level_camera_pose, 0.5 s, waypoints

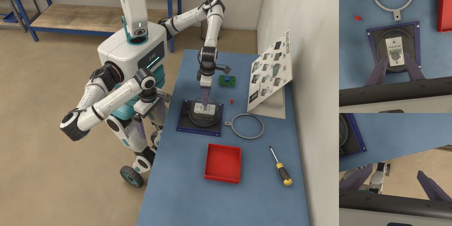R -112 862 703, 0 100 0, -56 0 -83, 128. L 132 912 900, 0 100 0, -20 0 -98, 48. Base. Camera 1057, -4 75 67, 100 5 0
R472715426500600500444500417128 L533728475500600500480500402048 B500500500

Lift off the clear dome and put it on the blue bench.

L533735475500600500480500402048
